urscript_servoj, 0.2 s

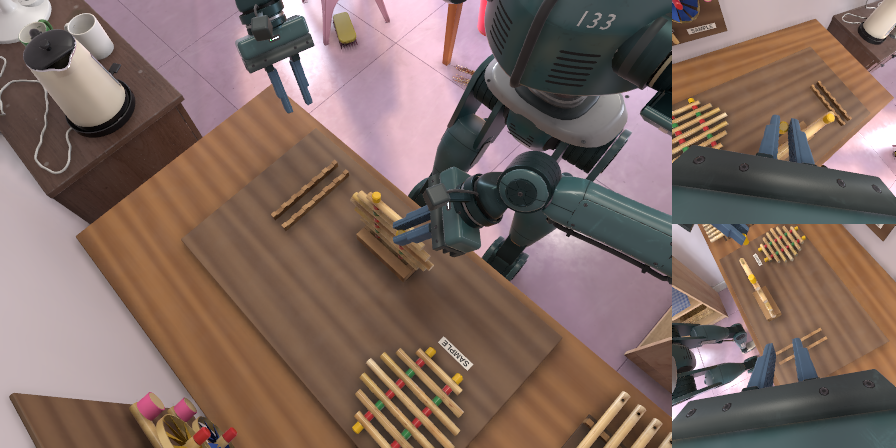R joints 108 74 -94 113 -61 71 -34, 427 -237 1115, 18 55 -82, 95 -31 0, 25. L joints 100 45 -96 124 -114 51 45, 464 41 1070, 50 -50 -71, -71 -71 0, 14. Torso joints 421. Base. Camera 679 217 1721, -21 -36 -91, -72 68 -10
servoj([1.8917, 1.2949, -1.6453, 1.9679, -1.0665, 1.2354, -0.5973]) # right
rq_move(197) # right
servoj([1.7397, 0.7838, -1.6798, 2.1611, -1.9850, 0.8956, 0.7794]) # left
rq_move(224) # left
set_torso([0.421])
set_base([0.000, 0.000, 0.0000])

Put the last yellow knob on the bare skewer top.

servoj([1.7402, 0.8097, -1.6597, 2.2777, -2.0253, 0.9501, 0.8699]) # left
rq_move(255) # left
set_base([0.000, 0.000, -0.0001])
